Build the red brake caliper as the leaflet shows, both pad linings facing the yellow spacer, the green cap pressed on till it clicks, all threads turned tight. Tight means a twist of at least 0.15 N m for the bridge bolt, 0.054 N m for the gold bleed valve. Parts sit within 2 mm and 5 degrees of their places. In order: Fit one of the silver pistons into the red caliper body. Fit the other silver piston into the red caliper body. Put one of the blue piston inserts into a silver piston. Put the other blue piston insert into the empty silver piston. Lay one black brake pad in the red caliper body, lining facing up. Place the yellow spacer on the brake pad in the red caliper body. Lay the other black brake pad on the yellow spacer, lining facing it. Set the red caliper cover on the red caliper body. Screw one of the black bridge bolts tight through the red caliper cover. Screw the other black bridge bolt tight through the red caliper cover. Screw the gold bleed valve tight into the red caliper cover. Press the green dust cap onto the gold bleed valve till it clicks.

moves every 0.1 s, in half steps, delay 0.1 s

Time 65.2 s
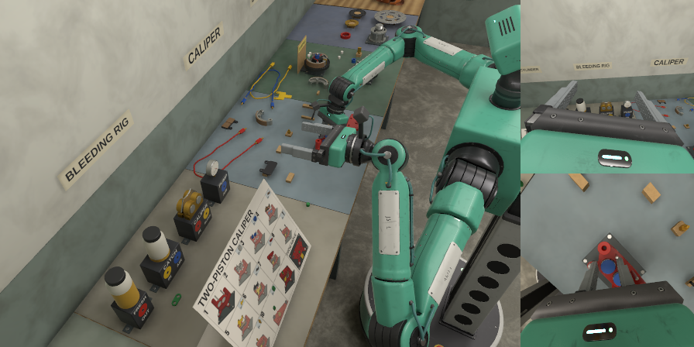C546 R544757548476596485446500584035e630693616 L507649429410506543544522587110e559712341

R504498499500500500474
hold
R502498499
hold
hold
R502504501
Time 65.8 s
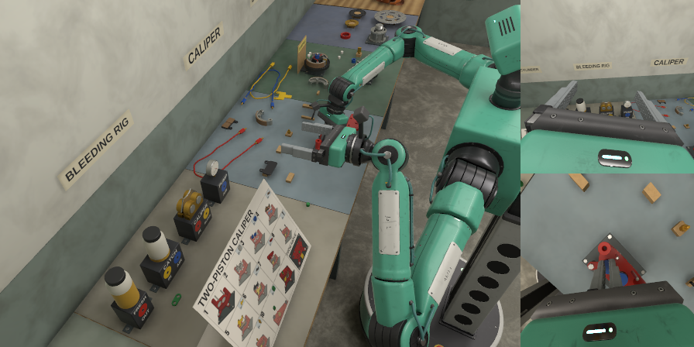C546 R544757548476596485446500584008e629693616 L507649429410506543544522587110e559712341

R502510501
R502514501
R502512501e498502499
R502514501e498502499
Re498504499
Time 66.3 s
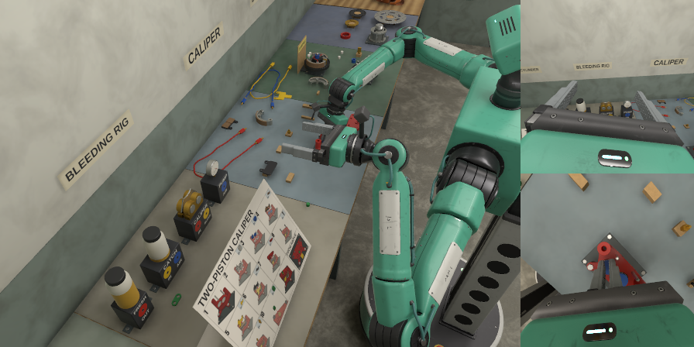C546 R544758548475596485446500584008e629693616 L508648429410506543544522587110e559712341

hold
hold
R502498501
R502482501
R502462501
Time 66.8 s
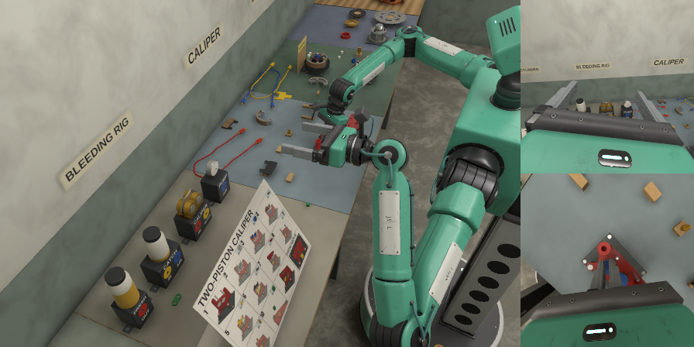C546 R544758548476596485446500584008e629693616 L507649429410506543544522587110e559711341

R504446501
R505444503
R501448512500502500540
R492458542499510502540
R487470570497520505540
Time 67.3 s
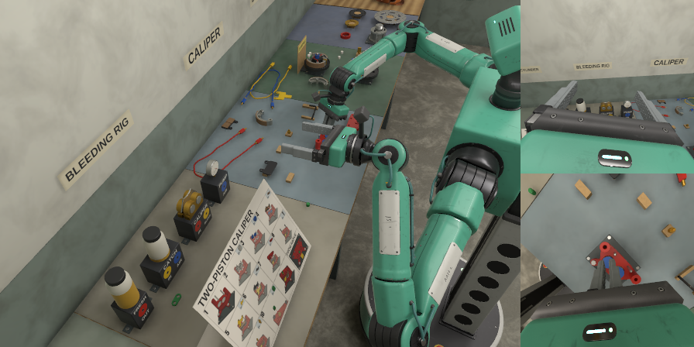C546 R544745550476596485447500585025e632687617 L507649429410506543544522587110e559711341

R485480584498524507524
R486488581497522505500
R488496564499516504500e522498510
R491498548499512502500e514496506 Le500502500
R495498533499508502500
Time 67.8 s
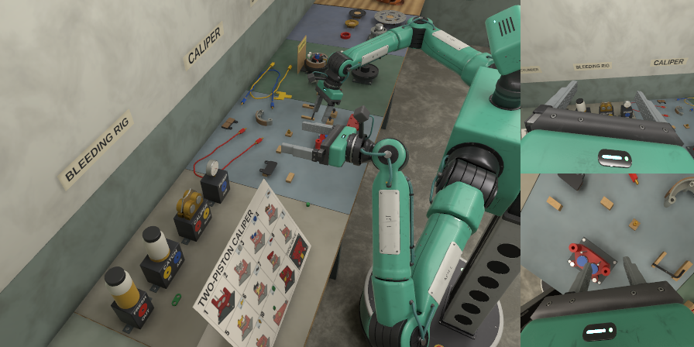C546 R540742569469594488463500593060e639686621 L507648430410506543544522587110e559712341

R499500519501506502500
R501496510
R502498506
hold
hold
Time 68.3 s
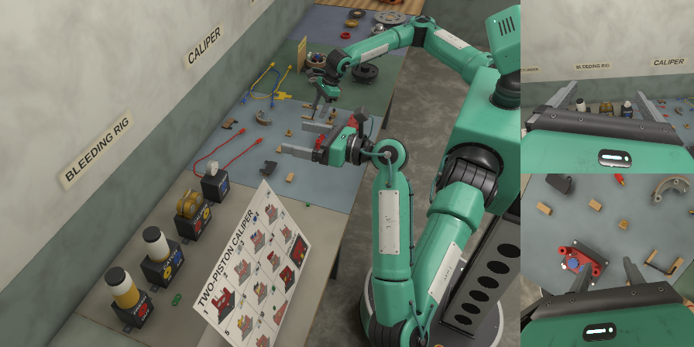C546 R539742574468594489467500594060e641686621 L507649429410506543544522587110e559712341

hold
B502502500
B508509500
B518519500
B527528500
B534536500
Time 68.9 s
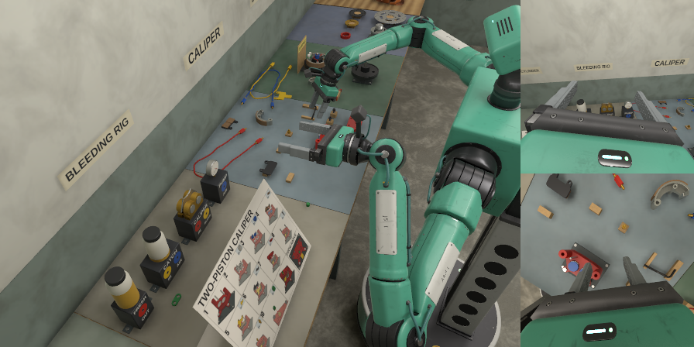C546 R533742572467594489467500594060e631686618 L502648428410506543543522587110e549711339

B539542500
B543545500
B544546500
B543545500
B539541500
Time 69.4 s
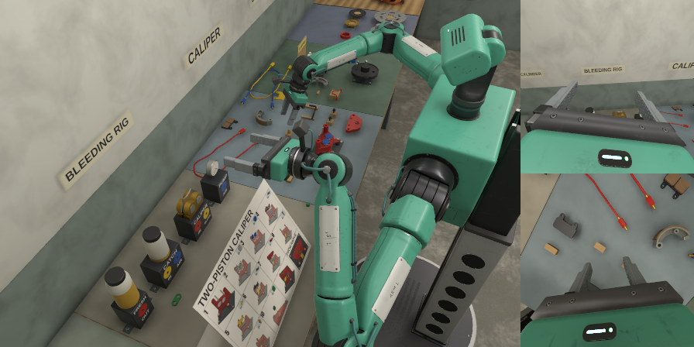C546 R501742563468594489467500594060e600686610 L470649419410506543544522587110e518712330

B534536500
B527529500
B518520500
B509510500
hold
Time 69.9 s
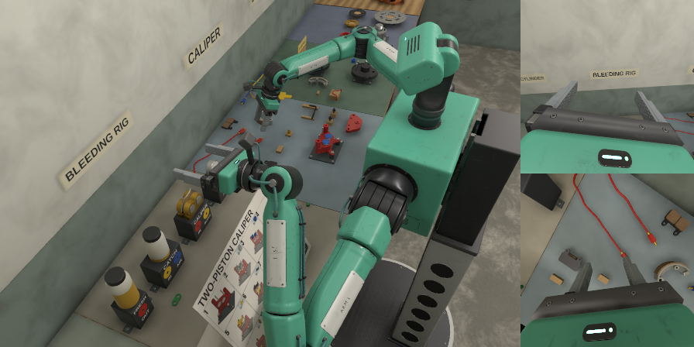C546 R481742557468594489467500594060e583686605 L449649413410507543544522587110e500711325

hold
hold
hold
hold
hold
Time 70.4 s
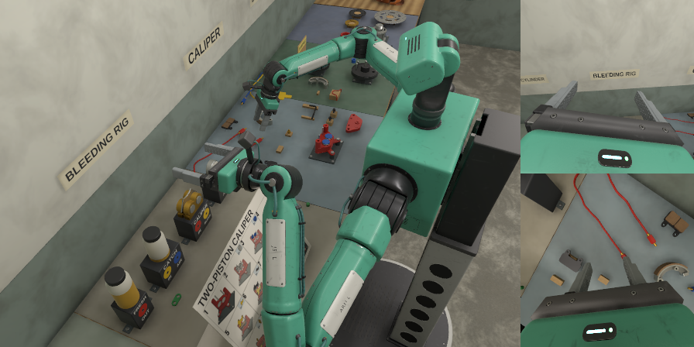C546 R481742557468594489467500594060e583686605 L449649413410506543544522587110e501712325

hold
hold
hold
hold
R502480501
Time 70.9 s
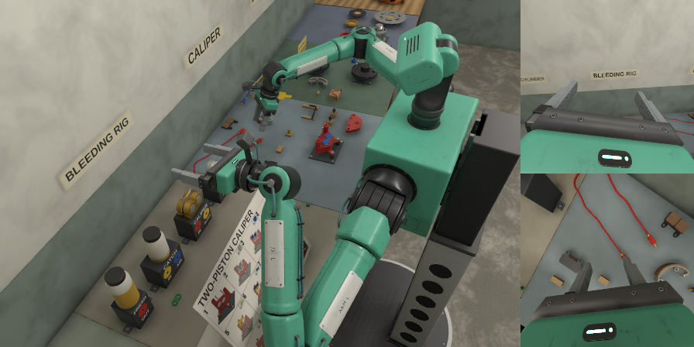C546 R481742557468594489467500594060e583686605 L449649413410506543544522587110e501712325

R499464504500498500505
R489462518503484497500
R478474531507468494515
R472484539512446490500
R470492546517430487526
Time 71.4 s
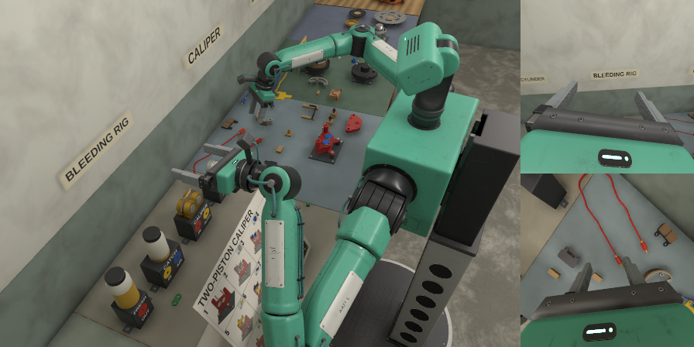C546 R477735563475596487446497584061e578683603 L449649413410506543544522587110e501712325

R465498552518420484500
R463500557520418484505
R462506561521418486500
R464512563519418488500
R464518561522418496500
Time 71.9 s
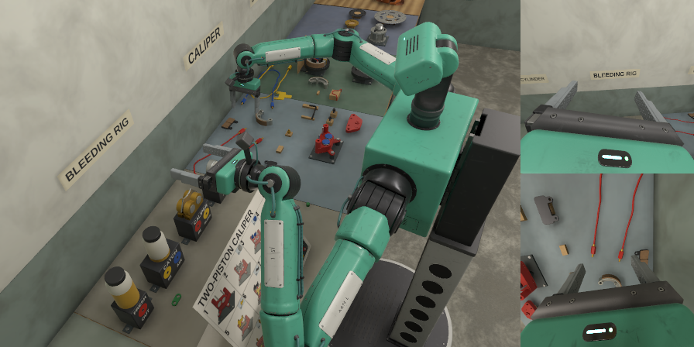C546 R466736578497600494403498525088e561682593 L449649413410506543544522587110e501712325

R463522559524420503500
R465526558524420510500
R466530556524418512500
R468534553525418514500
R469536549523420514500
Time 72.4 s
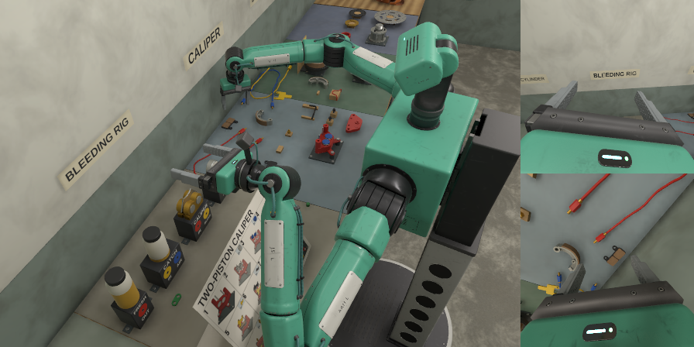C546 R456744593488599510412495452088e556685589 L449649413410506543544522587110e501712325

R471536544522420512500
R473536537522426510500
R478546531515448508500
R483558528508472506500
R491562517503488503500
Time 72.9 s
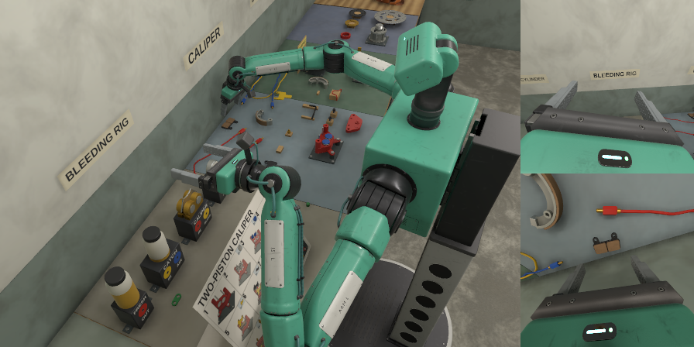C546 R449756602474595514450499413088e557693589 L449649413410506543544522587110e501712325

R498556507
R502540499
R504522499
R504510499
R502504501
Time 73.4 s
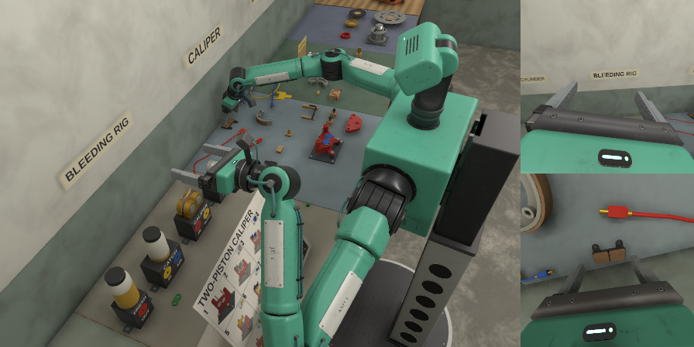C546 R448766603473595514452500412088e556698588 L449649413410506543544522587110e501712325

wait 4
R504498501
hold
hold
hold
R488504503
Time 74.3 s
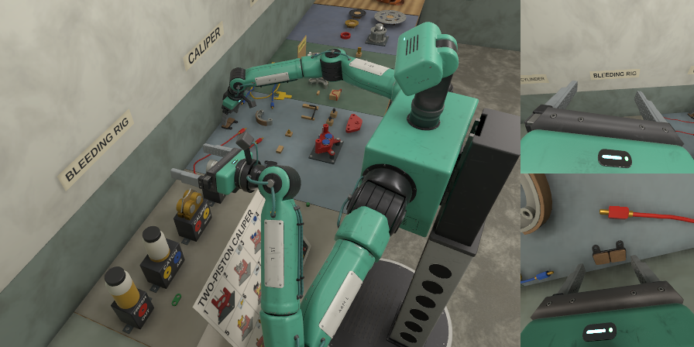C546 R448766603473595514452500412088e556698587 L449649413410506543544522587110e501712325

R476510505502502499500
R478520502
R488526503
R499526502
R502518501
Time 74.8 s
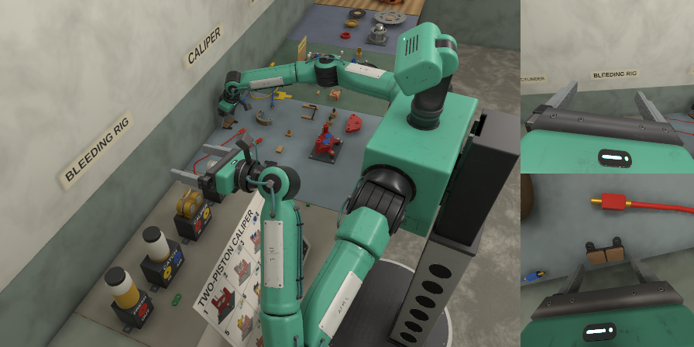C546 R444771604474595515451501413088e549702581 L449649413410506543544522587110e501712325

R504508499
R504504499
hold
hold
R502500501500500500460
